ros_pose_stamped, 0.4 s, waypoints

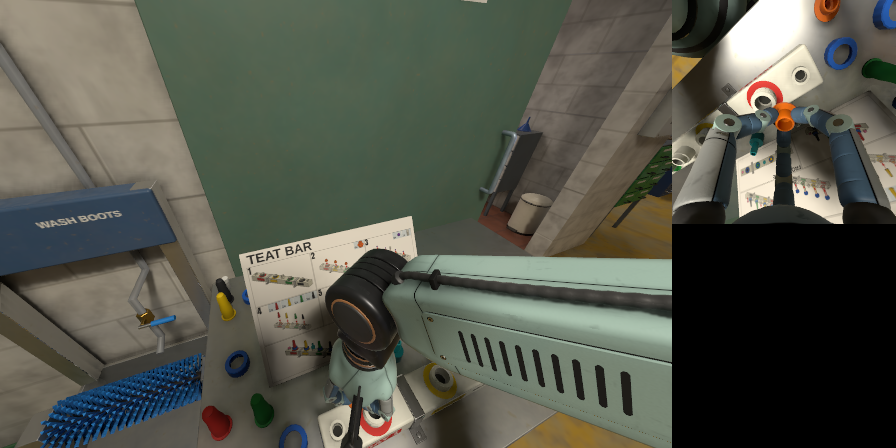R 195 92 136, 0 0 -100, 90 43 1, 18, tips 0 -16 146, 15 9 146, -15 8 146. Base. Camera 71 178 575, 77 -29 -56, -36 -93 0
pose: {position: {x: 0.1951, y: 0.0919, z: 0.1359}, orientation: {x: 0.535, y: 0.845, z: 0.002, w: 0.001}}
gripper: {position: 0.0176}
thumb: {thumb_x: 0.0000, thumb_y: -0.0158, thumb_z: 0.1461}
index: {index_x: 0.0149, index_y: 0.0091, index_z: 0.1460}
middle: {middle_x: -0.0151, middle_y: 0.0083, middle_z: 0.1462}
base: {forward: 0.0000, left: 0.0000, turn_left: 0.000}

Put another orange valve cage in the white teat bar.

pose: {position: {x: 0.1777, y: 0.0647, z: 0.1189}, orientation: {x: 0.536, y: 0.844, z: -0.002, w: 0.003}}
gripper: {position: 0.0028}
thumb: {thumb_x: 0.0000, thumb_y: -0.0080, thumb_z: 0.1426}
index: {index_x: 0.0050, index_y: 0.0032, index_z: 0.1410}
middle: {middle_x: -0.0047, middle_y: 0.0022, middle_z: 0.1406}
base: {forward: -0.0001, left: 0.0000, turn_left: 0.000}
